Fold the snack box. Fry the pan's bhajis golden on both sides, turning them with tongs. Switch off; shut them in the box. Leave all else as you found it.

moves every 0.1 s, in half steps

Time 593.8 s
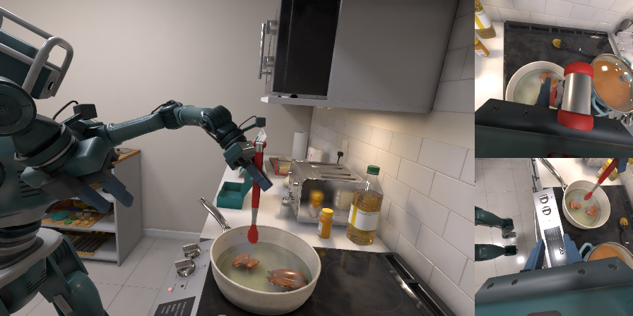C514 R451550345534578553594467488036e379527269 L523556389563570467462491408013e444520469

R498460440522530510500
R497458439524532509500
R497458439524532509500
R497458439522532510500
R497460439522530510500
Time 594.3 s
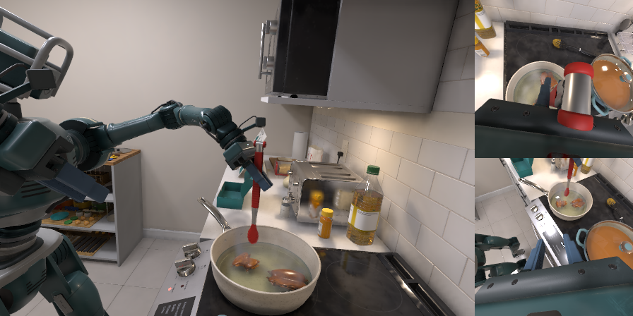C514 R450539329544569557588481456036e369535266 L523555389563570467462491408013e444520469

R495460440524530509500
R497458439524532509500
R498458440522532510500
R499462445522528510500
R498476464514518507500
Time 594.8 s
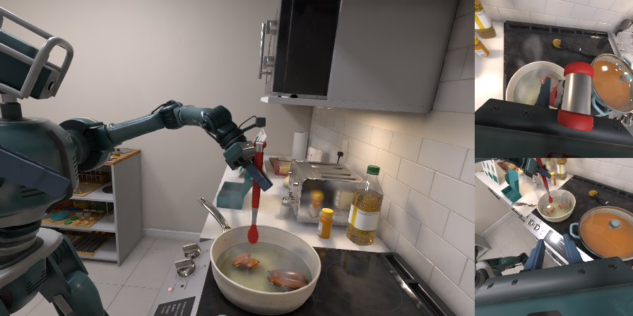C514 R450529314554562558573500432036e363539265 L523556389563570467462491408013e444520469

hold
hold
hold
hold
L501514502503492500520
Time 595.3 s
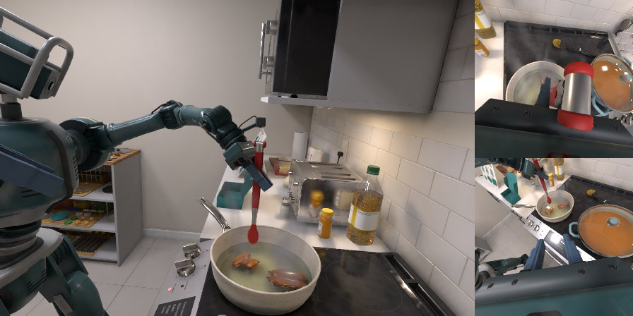C514 R450529313554562557572500431036e363540265 L523556389563570468462491408014e444520469

L504526505507484499500
L505534503509482498500
L505532503507480499500
L504534505507480499500
L505530506507482499500
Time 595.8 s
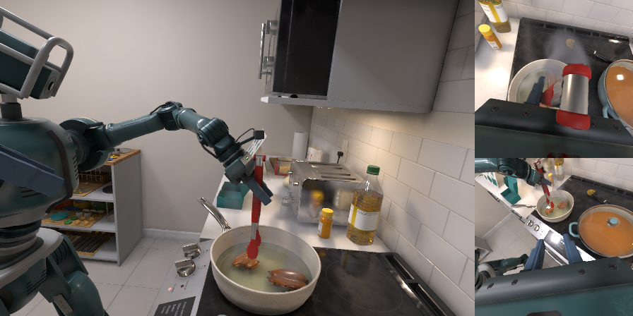C514 R450529313554562557573500431036e363540265 L524565390568571484479498402034e445520463

L503520503506488500500
hold
hold
hold
L500516500
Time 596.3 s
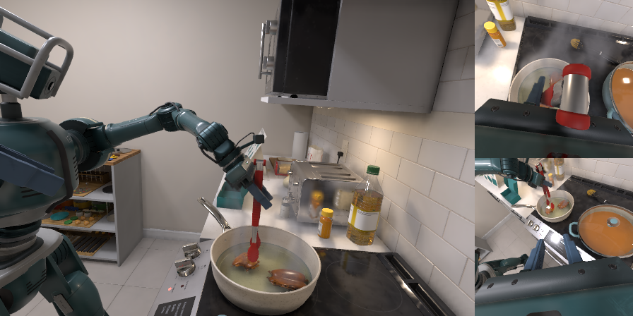C514 R450529313554562557573500431036e363540265 L525566391569572488482500402034e446521460

L500532500
L498542501500498500500
L500538503
L498532501
L498520501
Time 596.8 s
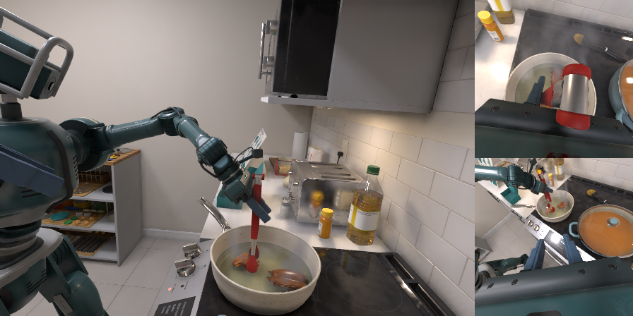C514 R450529313554562557573500431036e363540265 L524576391569572488483500401034e447525461

L500508500
L500502500500498500500
hold
hold
hold
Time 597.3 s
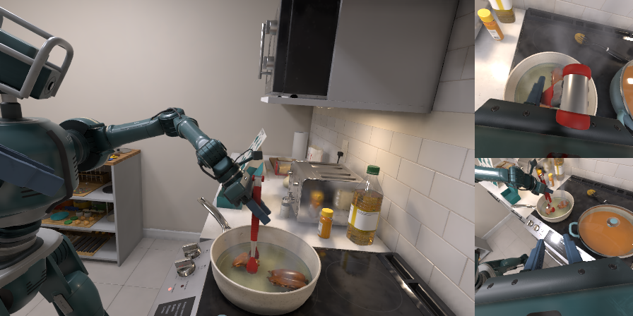C514 R450529313554562557573500431036e363540265 L524577391569572489484500401034e447525460

L500498500500500500493
hold
hold
L500500500500500500504
hold
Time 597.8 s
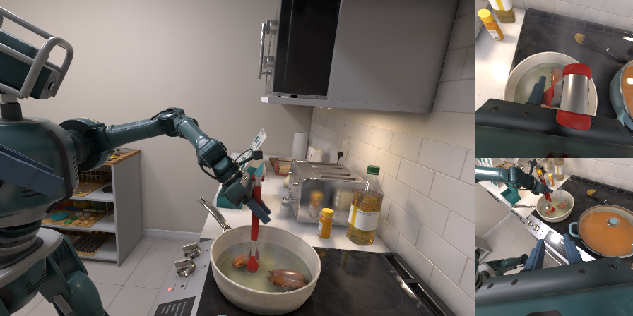C514 R450529313554562557573500431036e363540265 L525576391569572489484500401030e447525460

L500500500500500500504
L500500500500502500504
L498500501500502500504
L498500501500500500500
hold
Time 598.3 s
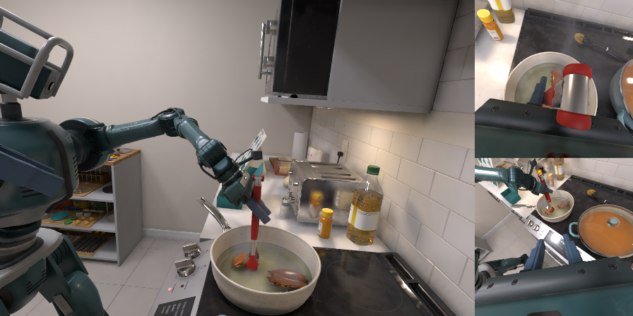C514 R450529313554562557573500431036e363540265 L524577391569571488484500401028e447525461

hold
hold
L500484500
L498468501
L500452503500496500500
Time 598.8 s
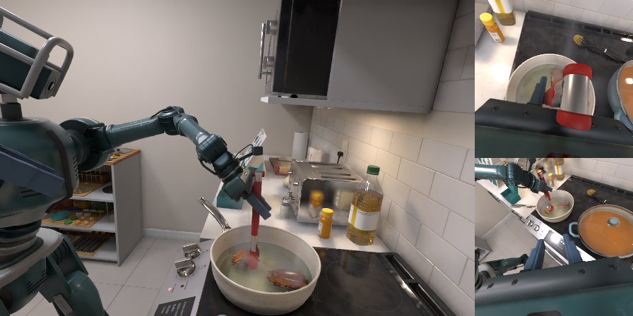C514 R450529313554562557573500431036e363540265 L524573391569572489484500401028e447524461

L502446506500494500500
L501442504500494500500
L502442506500492500500e489470491
L502442506500492500500
L502442506500492500500
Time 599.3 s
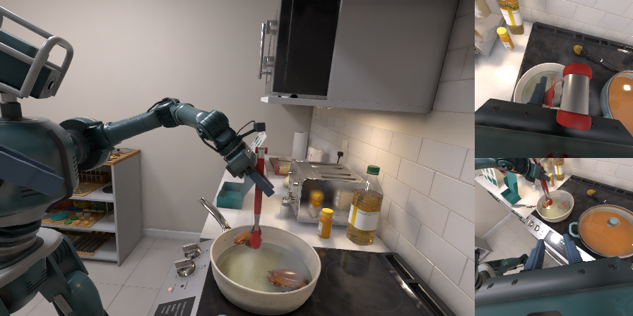C514 R450529313554562557573500431036e363539265 L525558393569572493491500400028e444517459

L500444506500492500500
L501444504500492500500
L501456504500494500500
L500470503
L501484502
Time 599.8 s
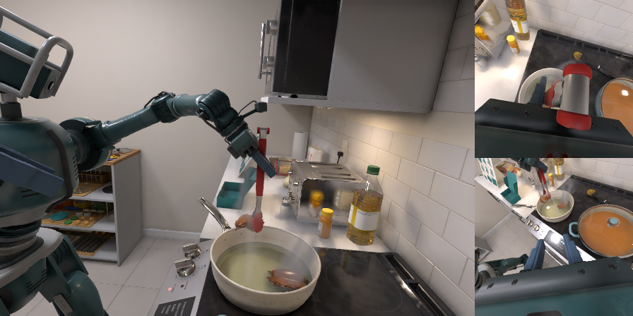C514 R450529313554562557573500431036e362540265 L525546394570572497495500400028e443513456

hold
L500500500
hold
L497500505
L485494534
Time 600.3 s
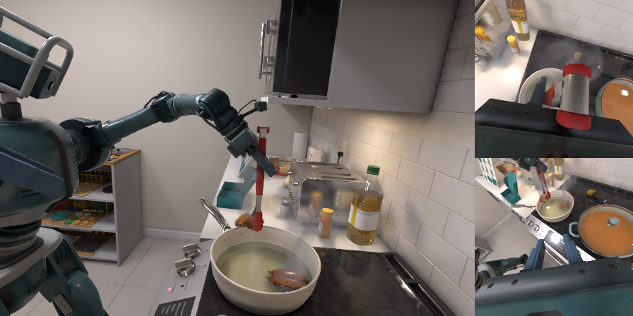C514 R450529313554562557573500431036e362540265 L525546395570572497495500400028e442513456

L473488566
L466486586
L464488587
L466490586
L469492586e466494583
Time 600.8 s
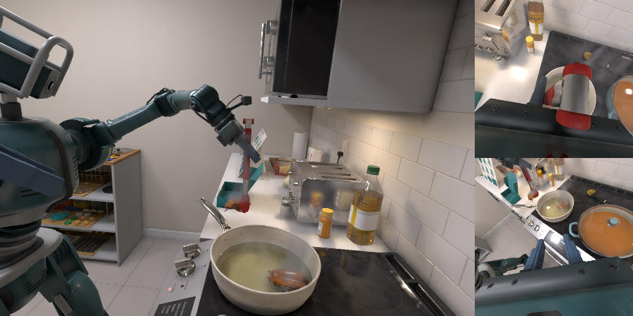C514 R450529313554562557573500431036e362540265 L516543416570571497495500400028e437510479

L473494587e464498577
L477498589
L483502590
L486502590500498500500
L487504591
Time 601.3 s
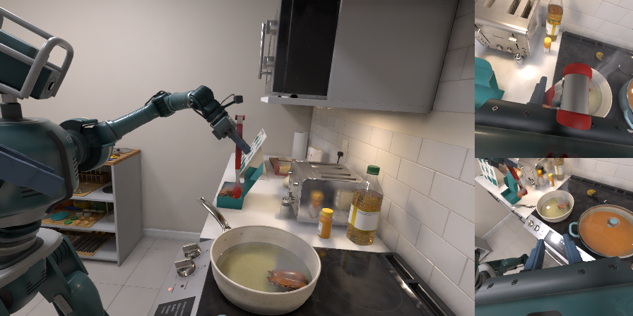C514 R450529313554562557573500431036e363540265 L511543440570571497496500400028e428512499

L487506591
L490508591e458524558
L491506590e457524554
L488506590e457528551
L488506590e456528547
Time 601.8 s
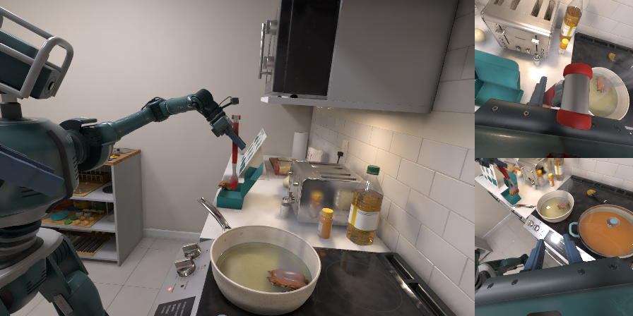C514 R450529313554562557573500431036e363540265 L508545464570571497496500400028e416520514

L490506591
L490506591
L492510592
L496514589
L501520589
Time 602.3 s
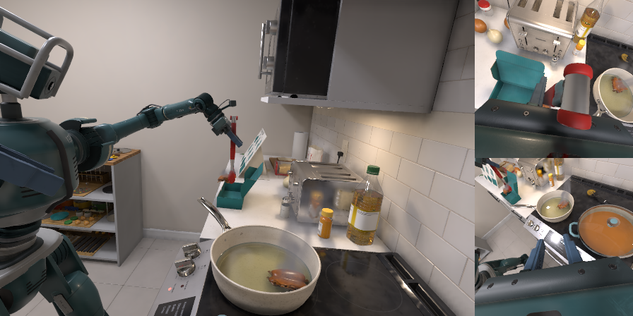C514 R450529313554562557573500431036e363540265 L507548488570571497496500400028e406529524

L503522588
L507528587
L510530584
L513532584
L513532584
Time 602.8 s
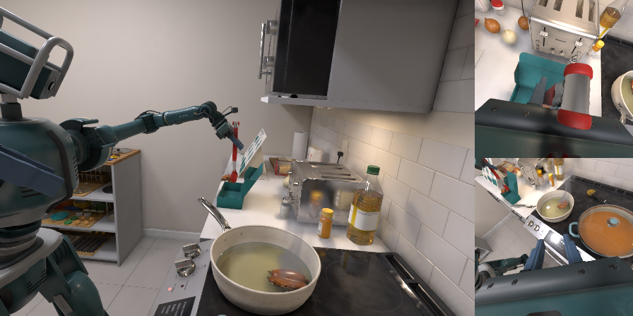C514 R450529313554562557573500431036e363540265 L509556510570572497496500400028e400536528

L513534584e488508505
L512532580
L510524563
L504518541
L502506520
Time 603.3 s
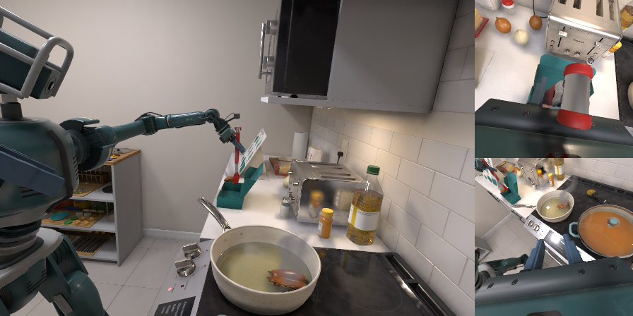C514 R450529313554562557573500431036e363540265 L511563527570572497496500400028e399538529

hold
hold
hold
hold
hold
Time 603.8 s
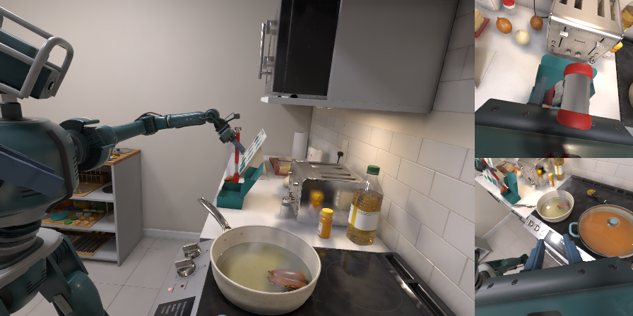C514 R450529313554562557573500431036e363540265 L511563527570572497496500400028e399538529

L502498499
hold
hold
L499500498
hold
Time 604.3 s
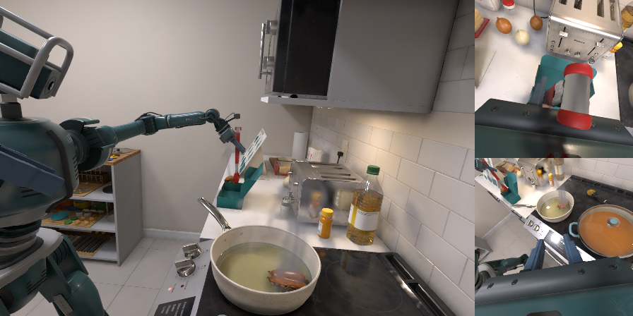C514 R450529313554562557573500431036e363540265 L512563527570571497496500400028e399538529

L498502501
L504512510
L507524517
L507532517
L505536512
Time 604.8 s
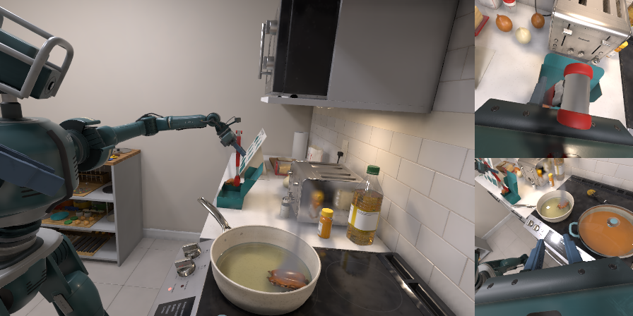C514 R450529313554562557573500431036e363540265 L513568530570572497496500400028e400538528

L500538506
L498538501
L500538500
L500536500
L500528500
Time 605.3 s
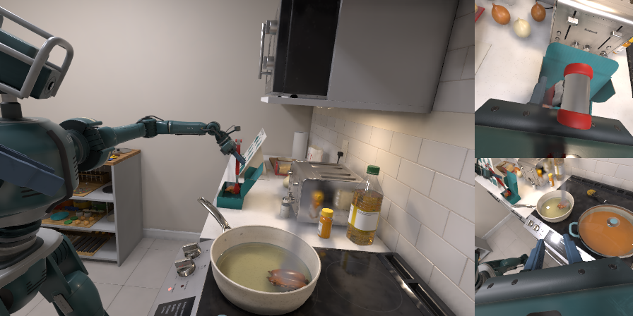C514 R450529313554562557573500431036e363540265 L513578530570572497496500400028e399541529

L500518500
hold
hold
hold
L500502500
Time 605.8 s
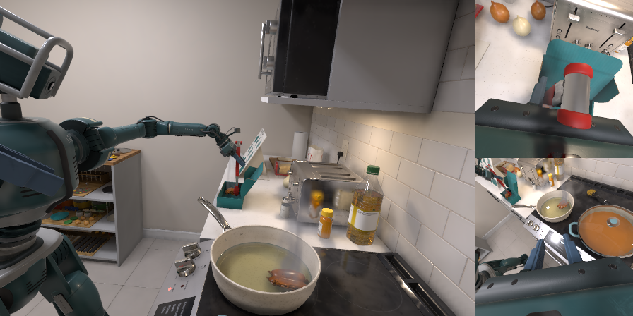C514 R450529313554562557573500431036e363540265 L513580530570571497496500400028e399541529

L498502501500500500490
L500502503
L501504507500500500510
L501506507501500502506
hold
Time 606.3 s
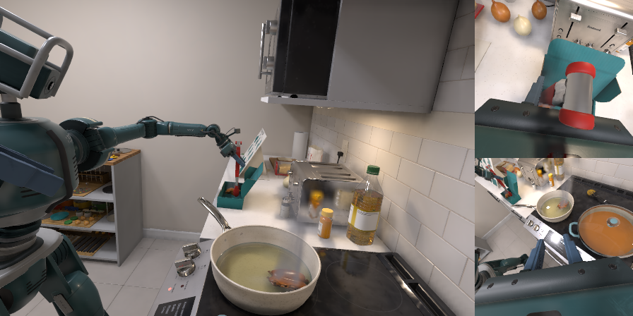C514 R449529313554562557573500431036e363540265 L513580531570572497496500400035e399542529

hold
hold
hold
L500498500
L502488499
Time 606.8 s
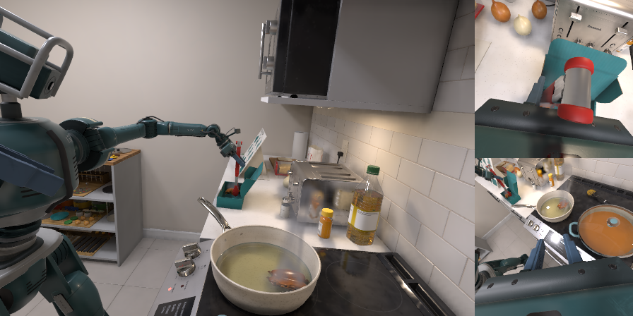C514 R450529313554562557573500431036e363540265 L513580531569572497496500400035e400541529

L502476499
L503468497
L500466497
L499452493
L495436488
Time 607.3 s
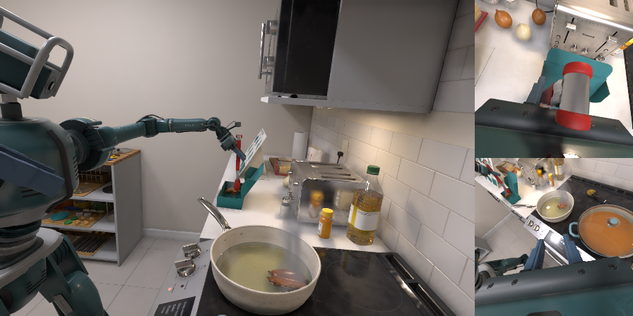C514 R450529313554562557573500431036e363540265 L513570530570572497496500400035e400540529

L492428485
L491434487e500478497
L495458491
hold
L500500500
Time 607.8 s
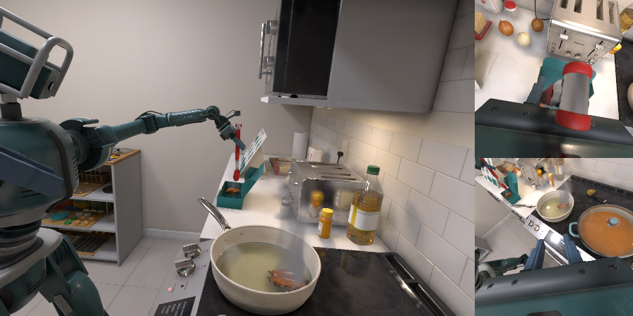C514 R450529313554562557573500431036e363540265 L512560528570572498496500400035e400536528

hold
L499496493499500498493
L492482464494500500500
L483466432490500501490
L480458414487500501500
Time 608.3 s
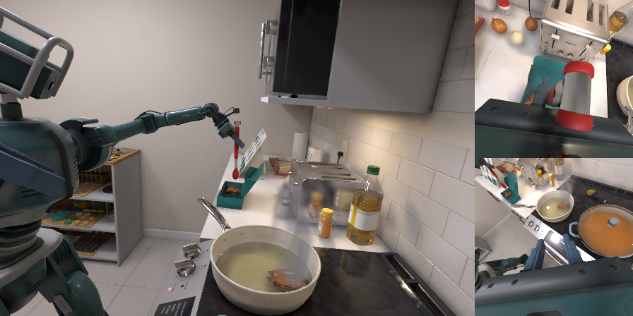C514 R450529313554562557573500431036e363540265 L510555518570572494496496400021e399536528

L479460412487500501491
L486466411484500500500
L493470413483502502500
L504478417480502502500
L514486419474500501500e521480487
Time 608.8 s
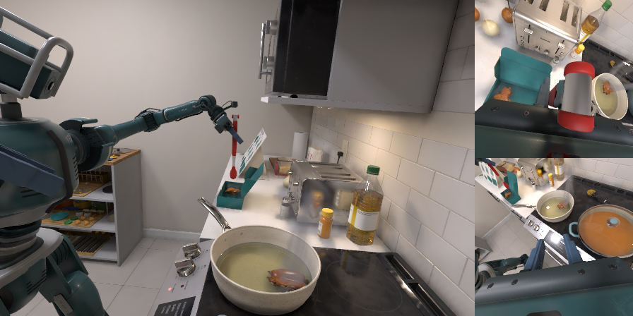C514 R450529313554562557573500431036e363540265 L508547496569570483496480402015e401533527

L521496423472500501500
L525498425472500501500
L528500425472502501500
L528502422472500501500
L526504424472500501500
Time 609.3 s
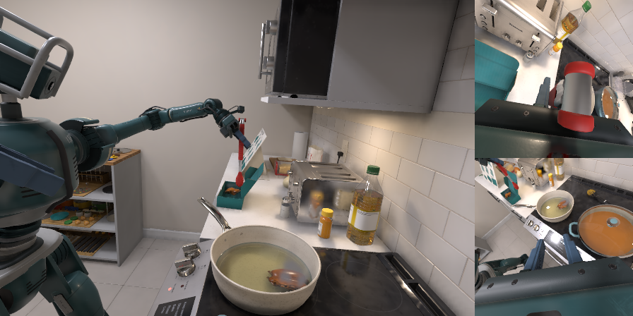C514 R450529313554562557573500431036e363540265 L515548476568564465497455411015e409530523

L527506421472500501500
L529510421472500501500
L533516423473500500500e537498476
L542520423476500500500e540498470
L549526422479500500500e549504462
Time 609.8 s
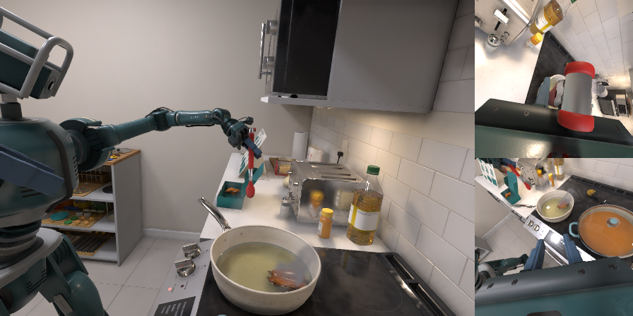C514 R449529313554562557573500431036e363540265 L524552455568554451497435424015e419530516

L559532422480500502500e557512453
L566536426482500500510e563518445
L569538427482500500508
L569540427482500500512
L563546426483500499500
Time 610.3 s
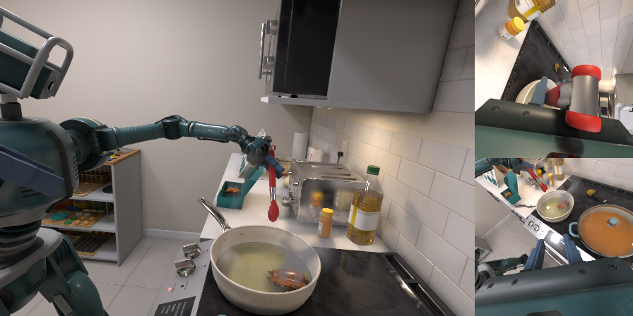C514 R450529313554562557573500431036e363540265 L542562435567546442498423437033e435536501

L556556427485500498500
L539570429489500499500
L519578433
L505566448
L499546466502500499500
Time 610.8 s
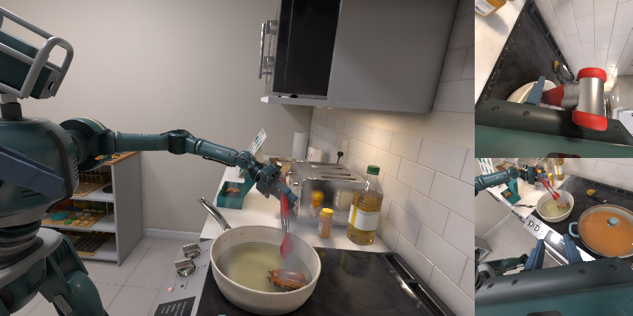C514 R450529313554562557573500431036e363540265 L548579418567542439498419442035e444548487

L500522484
hold
hold
hold
hold
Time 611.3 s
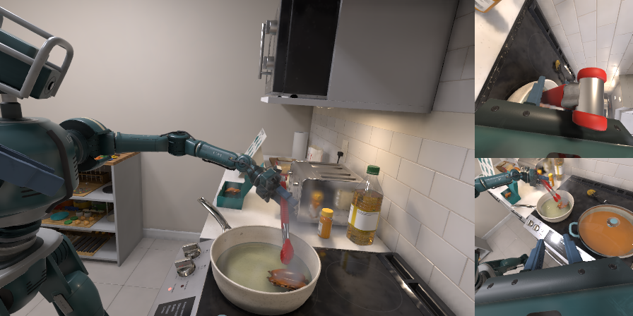C514 R450529313554562557573500431036e363540265 L548581417567542439497419441035e445549485

hold
L500498503
hold
hold
hold
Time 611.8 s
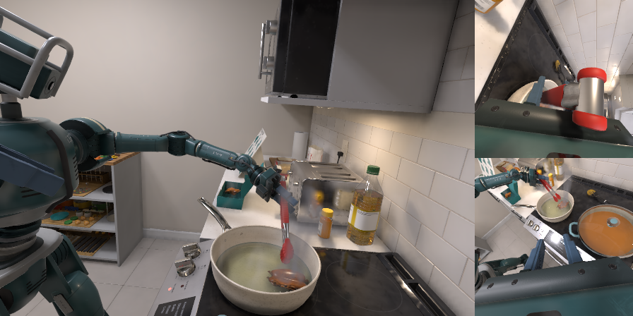C514 R450529313554562557573500431036e363540265 L548581417567542439497419441035e445549486

L500522494494500500500
L501542492490500501500
L501542489491500502500
L501522486
L498510480
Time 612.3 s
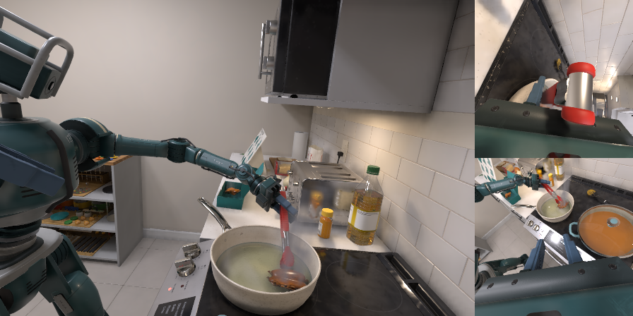C514 R450529313554562557573500431036e363540265 L548588415567539437498416446034e445556484

L499506477
L499502477
L499500477
L497498476
L499498477
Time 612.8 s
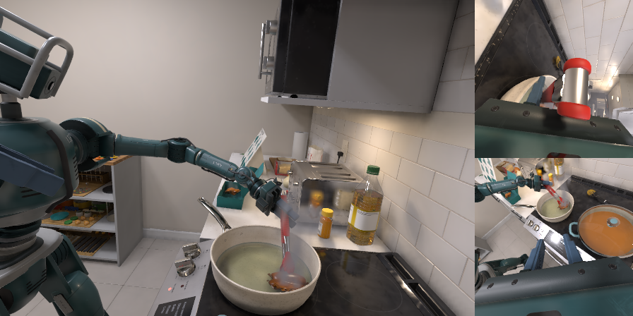C514 R450529313554562557573500431036e363540265 L548588409567539437498416445034e446555481

hold
L499500496
hold
L500500500
L502500499
